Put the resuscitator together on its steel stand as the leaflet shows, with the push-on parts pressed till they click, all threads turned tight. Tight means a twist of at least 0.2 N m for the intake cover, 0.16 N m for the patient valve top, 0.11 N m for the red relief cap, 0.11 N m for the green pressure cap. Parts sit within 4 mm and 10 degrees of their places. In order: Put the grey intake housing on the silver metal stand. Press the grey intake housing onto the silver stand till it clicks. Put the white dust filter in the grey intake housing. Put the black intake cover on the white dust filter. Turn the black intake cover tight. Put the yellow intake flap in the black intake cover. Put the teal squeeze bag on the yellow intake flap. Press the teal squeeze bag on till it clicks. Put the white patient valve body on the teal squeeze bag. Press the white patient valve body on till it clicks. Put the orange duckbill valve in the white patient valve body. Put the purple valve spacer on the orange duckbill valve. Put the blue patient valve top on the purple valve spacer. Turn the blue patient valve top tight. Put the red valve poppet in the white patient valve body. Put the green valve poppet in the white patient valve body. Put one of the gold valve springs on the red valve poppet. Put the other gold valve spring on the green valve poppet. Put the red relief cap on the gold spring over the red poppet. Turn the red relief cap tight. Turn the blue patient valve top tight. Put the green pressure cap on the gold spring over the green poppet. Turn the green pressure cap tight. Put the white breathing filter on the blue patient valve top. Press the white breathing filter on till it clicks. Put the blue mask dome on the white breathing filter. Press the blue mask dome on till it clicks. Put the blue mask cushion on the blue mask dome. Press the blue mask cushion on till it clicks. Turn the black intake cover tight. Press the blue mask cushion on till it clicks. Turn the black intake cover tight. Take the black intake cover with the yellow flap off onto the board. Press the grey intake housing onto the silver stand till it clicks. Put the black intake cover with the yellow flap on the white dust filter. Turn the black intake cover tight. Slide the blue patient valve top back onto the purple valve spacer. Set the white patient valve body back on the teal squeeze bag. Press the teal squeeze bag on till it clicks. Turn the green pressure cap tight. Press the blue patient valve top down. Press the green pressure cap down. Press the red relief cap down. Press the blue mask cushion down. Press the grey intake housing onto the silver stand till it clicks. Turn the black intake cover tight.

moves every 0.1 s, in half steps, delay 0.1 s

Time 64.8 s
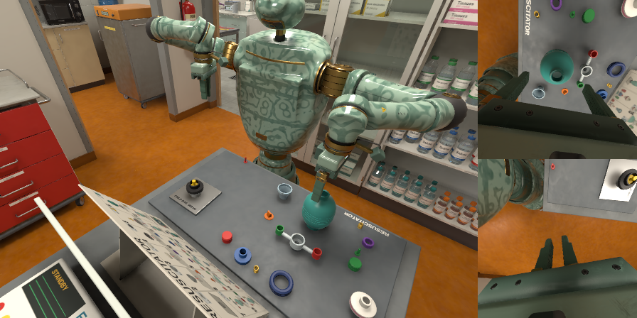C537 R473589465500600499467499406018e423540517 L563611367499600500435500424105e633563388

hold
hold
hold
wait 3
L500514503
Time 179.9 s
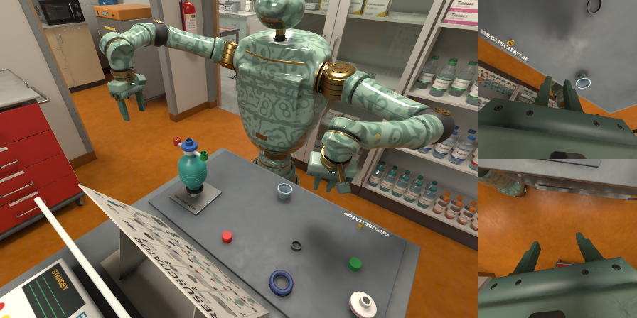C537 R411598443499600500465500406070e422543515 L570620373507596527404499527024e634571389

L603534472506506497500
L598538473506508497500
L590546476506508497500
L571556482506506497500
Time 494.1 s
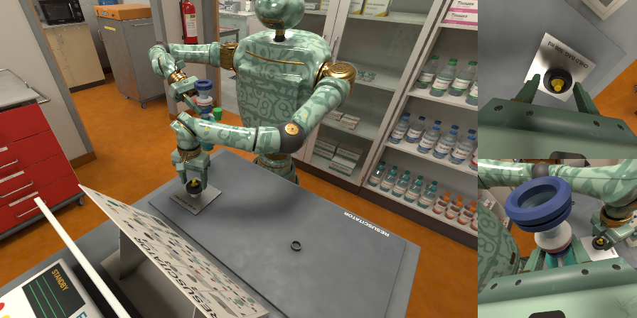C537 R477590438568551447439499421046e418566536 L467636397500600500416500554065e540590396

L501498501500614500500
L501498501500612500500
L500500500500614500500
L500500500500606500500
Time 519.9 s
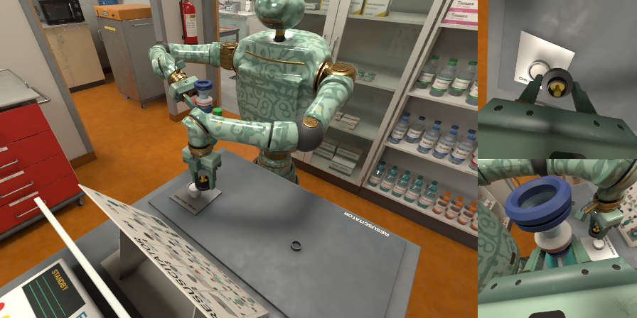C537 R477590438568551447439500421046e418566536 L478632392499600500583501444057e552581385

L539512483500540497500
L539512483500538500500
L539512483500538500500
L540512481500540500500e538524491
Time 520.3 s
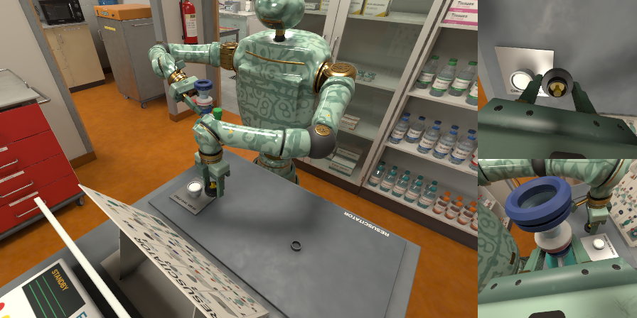C537 R477590438568551447439499421046e418566536 L486635388499600500563500422057e560585382

L539514483500540500500
L539516483500538500500
L534520484500538500500
L530526485501538499500
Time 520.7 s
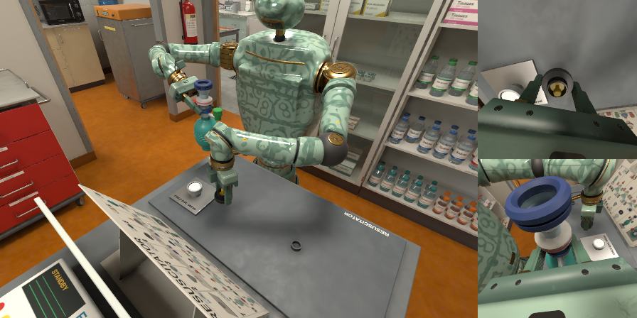C537 R477590438568551447439499421046e418566536 L494638384499600500538500408057e568589381

L523536489500534497500
L516540493499528499500
L507538499500518500500
L503530500
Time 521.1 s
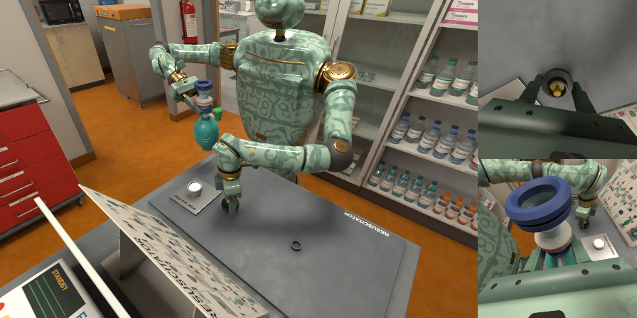C537 R477590438568551447439500421046e418566536 L498646382500600500516500401057e571595382

L501518501
hold
hold
hold
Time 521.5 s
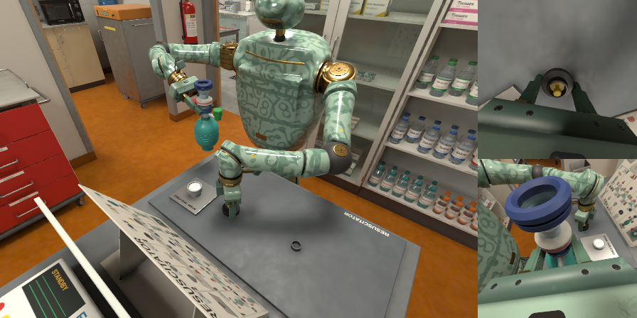C537 R477590438568551447439499421046e418566536 L498649382500600500515500401057e571596382

hold
hold
hold
L500498500500500500507
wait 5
L501490501
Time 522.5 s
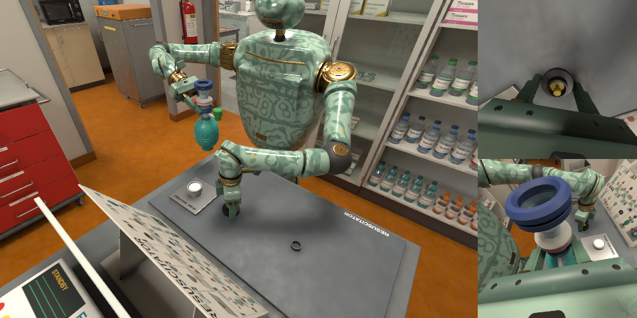C537 R477590438568551447439499421046e418566536 L498649382500600500515500401064e571596382

L501476501
L494460503499502501500
L486446508500504500500
L473448515500514500500
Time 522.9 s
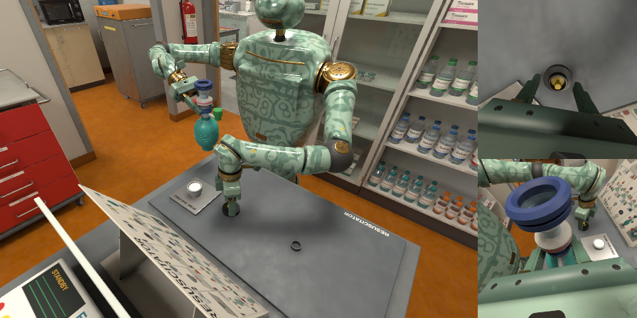C537 R477590437568551447439499421046e418566536 L497642382499600500514500401064e570592381

L460466522500526500500
L450484525500532500500
L445488527500534500500e444504523
L447488528500536500500
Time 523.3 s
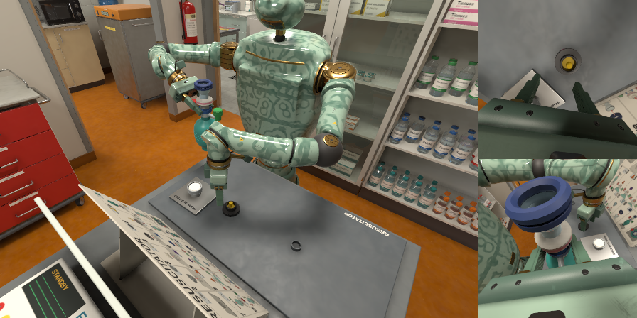C537 R477590437568551447439500421046e418566536 L487637387500600500493500400064e560590384

L448488530500536500500
L448486527499536501500
L447486528499536501500
L448486527500536500500
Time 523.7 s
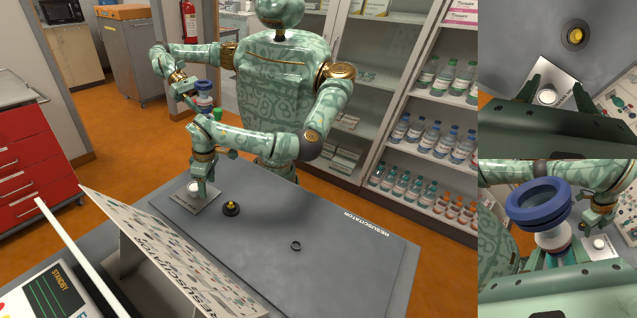C537 R477590437568551447439499421046e418566536 L476634393500600500467500406064e549589389

L450488525500534500500
L460496522500526500500
L476508515499514501500
L490512507
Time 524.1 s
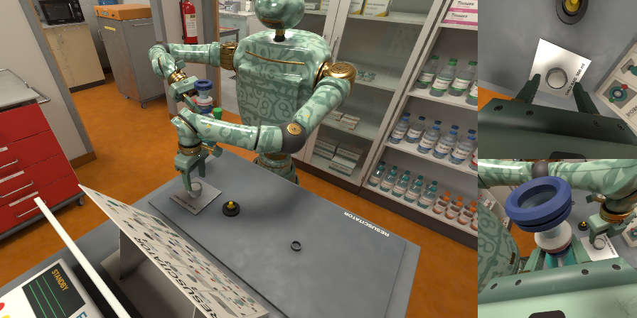C537 R477590438568551447439499421046e418566536 L468634397500600500450500414064e540588395

hold
L500500500
hold
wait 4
L501516501500500500493
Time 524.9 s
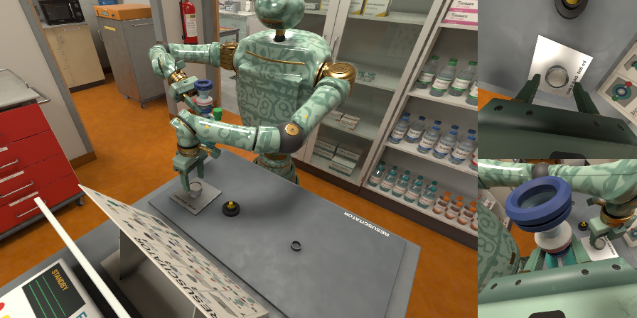C537 R477590438568551447439499421046e418566536 L467635397499600500449499414064e540589396

L501534501
L500538503
L500528503
L501516501
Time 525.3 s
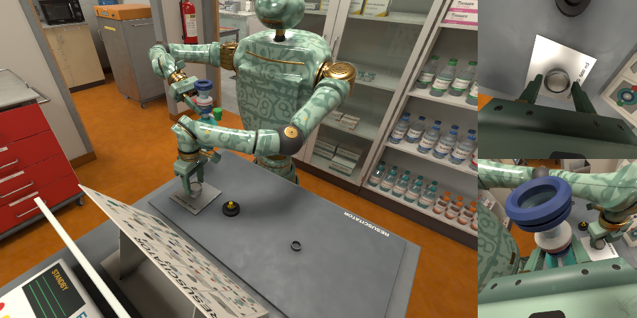C537 R477590437568551447439500421046e418566536 L467641398500600500449500414057e540592397

hold
hold
hold
L501498501500500500497
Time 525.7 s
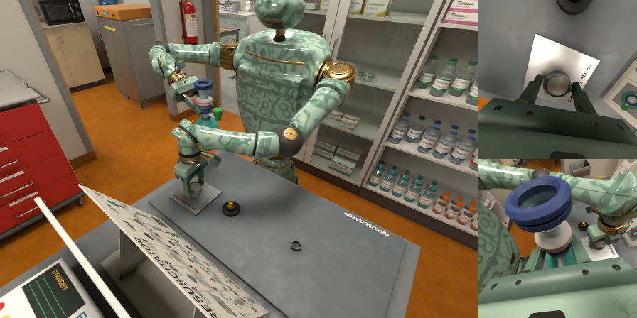C537 R477590438568551447439499421046e418566536 L467642398499600500449499414057e540593397

L501498501500500500496
hold
L500498500500500500497
hold
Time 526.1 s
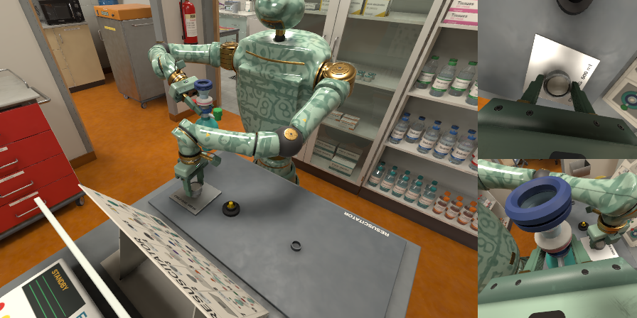C537 R477590438568551447439499421046e418566536 L467642398500600500449499414050e540593397

L501498501500500500497
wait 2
L501500501500500500496
L501500501500500500509
hold
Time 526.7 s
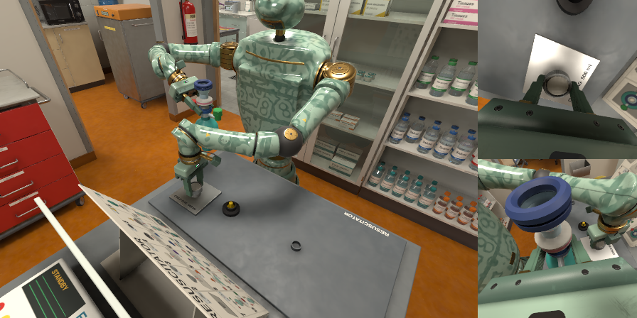C537 R477590437568551447439500421046e418566536 L467642398500600500449499414050e540593397

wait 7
L501498501
L501496501
L501494501
hold
L500496500500500500509
L500494500
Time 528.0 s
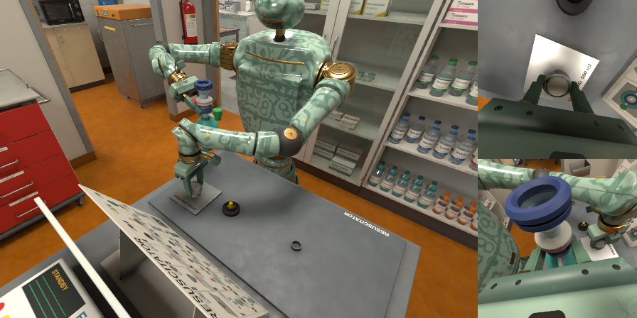C537 R477590438568551447439500421046e418566536 L467642398500600500449500414050e540592397

hold
hold
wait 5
L501492501500500500508
L501482501
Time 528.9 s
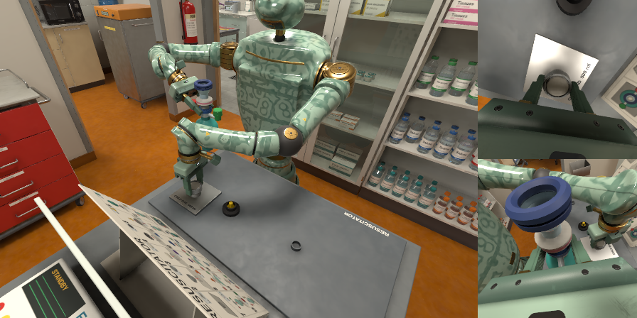C537 R477590438568551447439499421046e418566536 L467641398500600500449500414050e540592397

L501472501
L501468501
L500464500
L500462500
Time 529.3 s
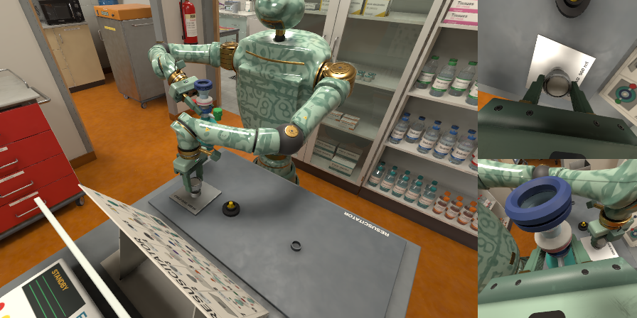C537 R477590438568551447439499421046e418566536 L467636398500600500449500414049e540588396

L501468501
L501476501
hold
hold
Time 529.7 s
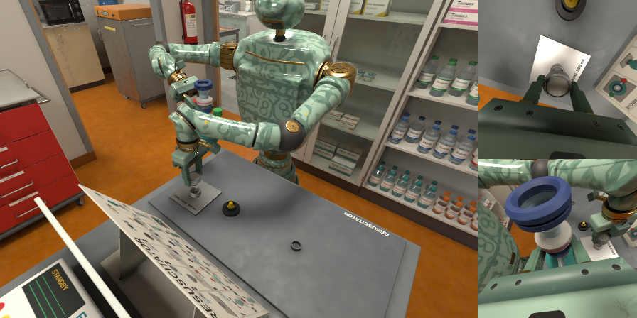C537 R477590438568551447439499421046e418566536 L467630398500600500449500414049e539585395

L501498501
hold
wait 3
L500514500504500504500
L500530500508500509500
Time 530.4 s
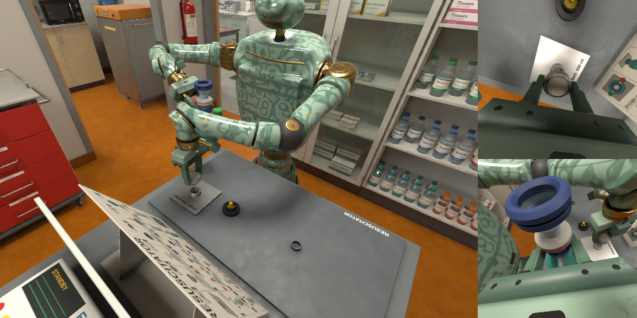C537 R477590438568551447439499421046e418566536 L467630398500600500449500414049e540586395

L501534499508500512500
L501526499505500511500
L501518501503500509500
L501512501
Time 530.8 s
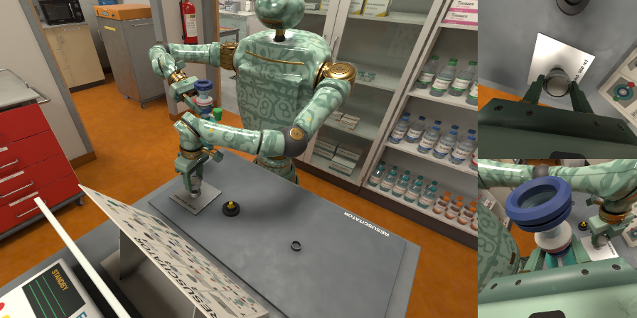C537 R477590437568551447439500421046e418566536 L467636397492600505449501414049e544592394

L501508501501500501500
L503506500
hold
L504500499
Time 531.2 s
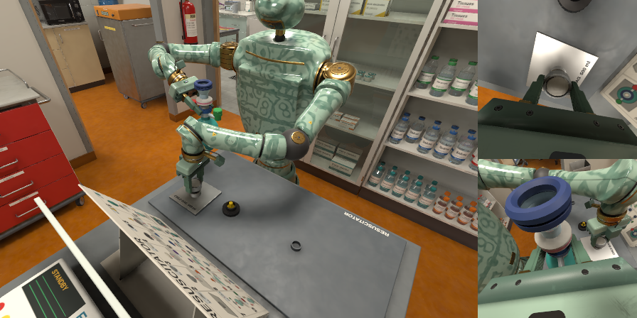C537 R477590438568551447439499421046e418566536 L467638397491599506449501414049e544593394

L504500499499500499500
L503502500497500497500
L501502501496500493500
L500504500495500491500
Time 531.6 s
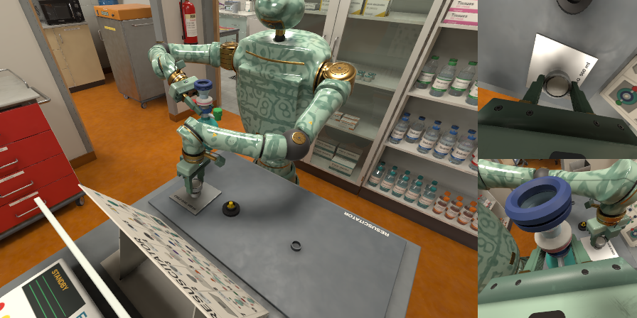C537 R477590438568551447439499421046e418566536 L468639397492600505449500414050e544593394

L499504501493500490500
L497506503493500490500
L498508504496500493500
L500508503
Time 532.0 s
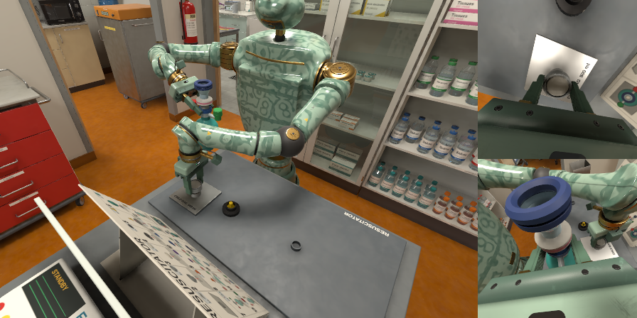C537 R477590437568551447439500421046e418566535 L467640397500600501449500414050e540592397

L501508501
L500508500
hold
hold
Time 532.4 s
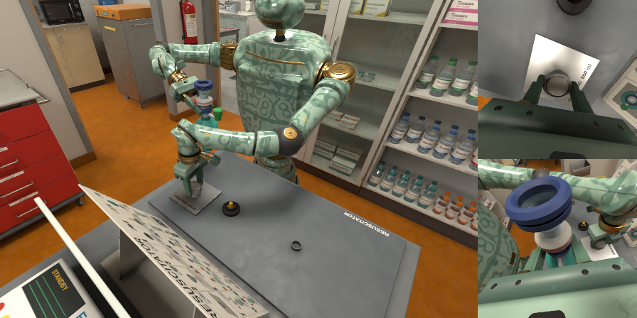C537 R477590437568551447439499421046e418566536 L467642397500600501449501414049e539592398

L501498501
hold
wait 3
L501500501500500500510
L501500501500500500509
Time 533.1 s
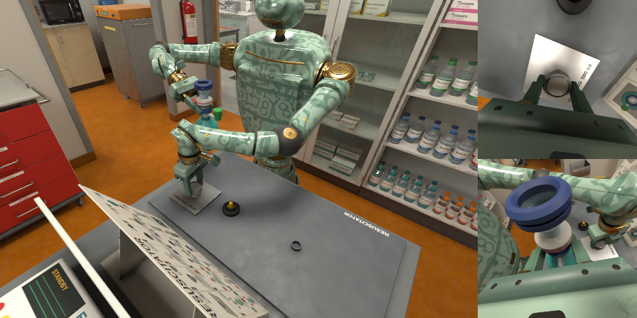C537 R477590438568551447439500421046e418566536 L467642398500600501449501414052e540592398

hold
hold
L500492500
L500482500
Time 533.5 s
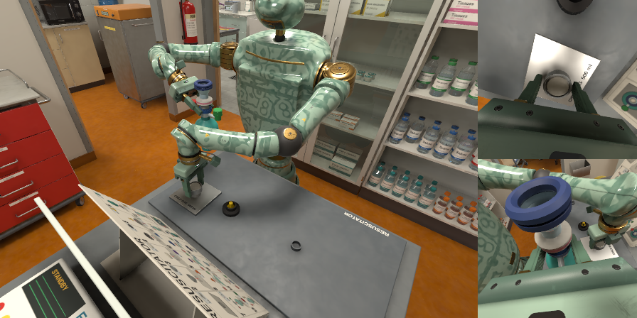C537 R477590438568551447439500421046e418566536 L467642398500600501449501414058e540592398

L500474500499500501500
L501472499
L501478501
hold
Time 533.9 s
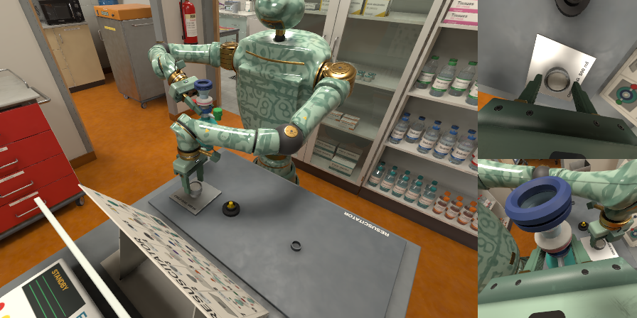C537 R477590438568551447439499421046e418566536 L467637397500600500449500414058e540590396

hold
L500500500501500501500
hold
L503498500
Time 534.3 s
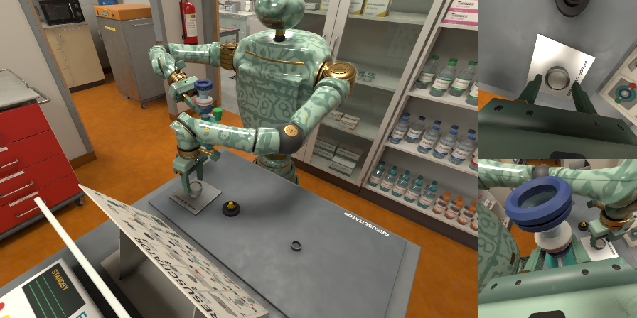C537 R477590438568551447439500421046e418566536 L467637397499600501449500414058e540590396

hold
hold
hold
L500500500500500500482
hold
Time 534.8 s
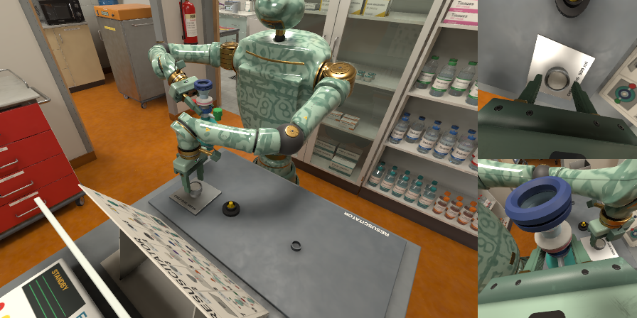C537 R477590438568551447439499421046e418566536 L467637397499600501449500414058e540590396

L501498501
L501498501
hold
L501502501
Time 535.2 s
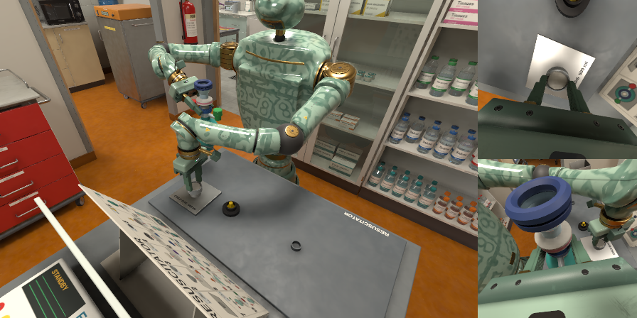C537 R477590438568551447439499421046e418566536 L467637397499600501449500414040e540590396

L501504501
L503506500
L503506500
hold
